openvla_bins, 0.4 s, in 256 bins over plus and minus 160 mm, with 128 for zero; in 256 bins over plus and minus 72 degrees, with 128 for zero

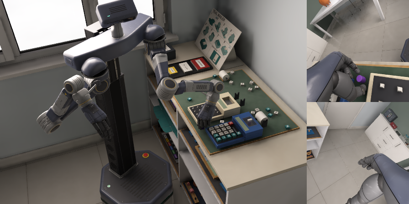R -231 121 1624, 8 78 62, 74 37 -56, 96, tips 15 -12 123, 21 106 124, 4 106 125, -13 107 122, -28 104 102. L 276 133 2015, 6 79 62, 57 -53 62, 17, tips 15 -24 124, 15 -69 125, 6 -43 74, -10 -40 67, -21 -39 59. Base. Camera 1406, -7 -78 -62

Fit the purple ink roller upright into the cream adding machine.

128 128 128 128 128 128 255 128 128 128 128 128 128 128 128 128 128 128 128 128 128 128 128 128 128 128 128 128 25 128 123 128 128 132 128 128 128 128 128 128 128 128 128 128 128 128 128
